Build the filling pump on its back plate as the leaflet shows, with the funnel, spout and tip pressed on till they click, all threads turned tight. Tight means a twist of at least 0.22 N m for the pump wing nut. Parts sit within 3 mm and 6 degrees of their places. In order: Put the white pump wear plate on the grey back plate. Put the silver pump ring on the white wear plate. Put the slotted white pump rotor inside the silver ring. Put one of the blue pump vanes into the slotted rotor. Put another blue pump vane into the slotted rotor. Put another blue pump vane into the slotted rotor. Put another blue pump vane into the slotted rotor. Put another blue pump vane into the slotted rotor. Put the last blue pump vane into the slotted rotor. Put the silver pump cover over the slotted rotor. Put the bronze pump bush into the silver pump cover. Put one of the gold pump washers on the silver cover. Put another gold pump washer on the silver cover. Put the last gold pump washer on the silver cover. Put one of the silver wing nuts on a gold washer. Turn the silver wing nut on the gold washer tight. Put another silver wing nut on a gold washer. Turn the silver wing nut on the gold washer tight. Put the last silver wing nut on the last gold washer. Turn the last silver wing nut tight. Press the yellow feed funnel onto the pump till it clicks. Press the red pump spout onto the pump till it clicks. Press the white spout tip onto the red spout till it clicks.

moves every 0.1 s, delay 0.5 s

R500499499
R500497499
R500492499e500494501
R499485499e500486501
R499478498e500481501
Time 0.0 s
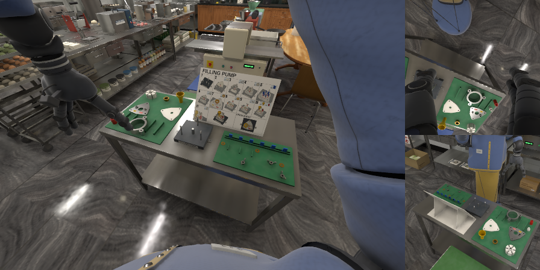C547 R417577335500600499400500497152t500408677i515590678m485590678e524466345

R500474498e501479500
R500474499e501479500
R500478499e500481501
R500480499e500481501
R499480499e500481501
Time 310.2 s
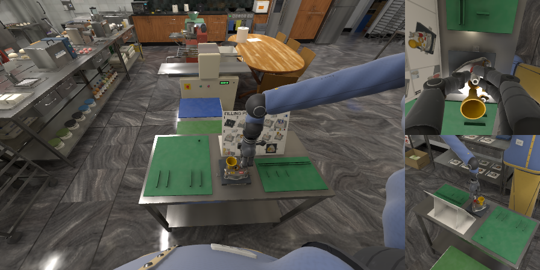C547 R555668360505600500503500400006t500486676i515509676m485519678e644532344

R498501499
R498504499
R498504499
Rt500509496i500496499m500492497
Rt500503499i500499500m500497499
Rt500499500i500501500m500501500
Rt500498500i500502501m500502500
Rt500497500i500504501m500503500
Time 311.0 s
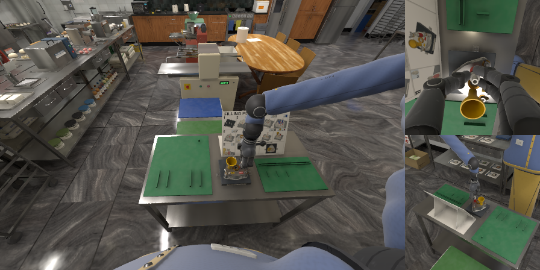C547 R555668360505600500503500400006t500486676i515510675m485519678e644533344

Rt500496500i500506502m500505501
R498501499t500492500i500511502m500507500
Ri500514504m500507500
Rt500496500i500515504m500502500
Ri500507502m500497500
R500498499i500501500
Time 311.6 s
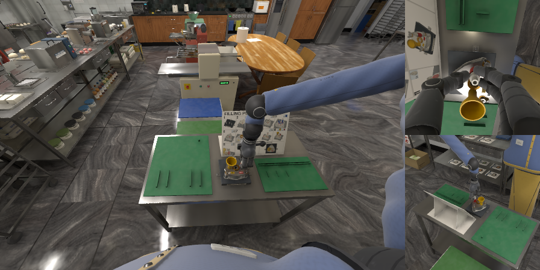C547 R555669360505600500503500400011t500482677i515511674m485521678e644533344

R500493499i500497500
R499488499
R498481499i500498500e504488495
R498476499e504484494
R499473499e506484492
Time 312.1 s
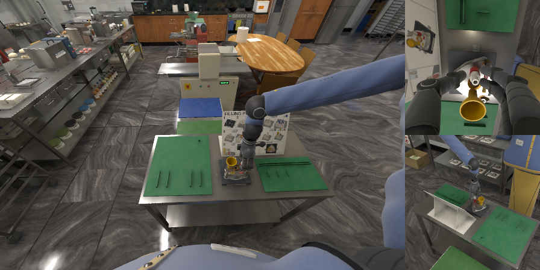C547 R555670360504600500503500400028t500475677i515526678m485526678e644534344

R499473498e505486492
R499475499e506487492
R499481499e504490494
R499486499
R498491499
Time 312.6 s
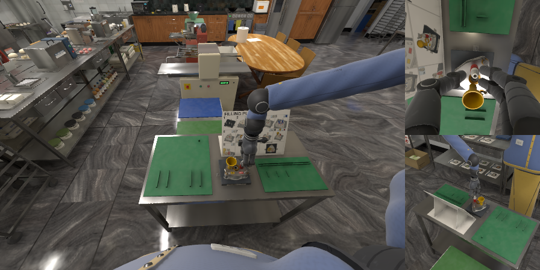C547 R555661360504600500503500400026t500475677i515524678m485524678e645528342

R498495499
hold
hold
hold
hold
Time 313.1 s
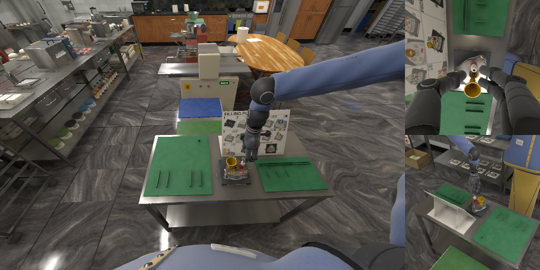C547 R555651360504600500503500400026t500475677i515524678m485524678e647521339

hold
hold
hold
hold
hold
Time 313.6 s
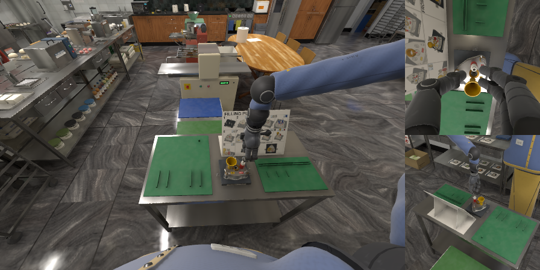C547 R555650360504600500503500400026t500475677i515524678m485524678e646520339

hold
hold
hold
hold
hold
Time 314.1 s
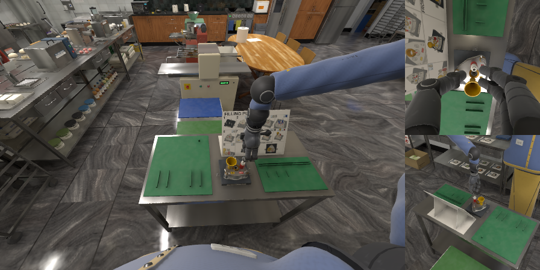C547 R555650360504600500503500400026t500475677i515524678m485524678e646521339

done
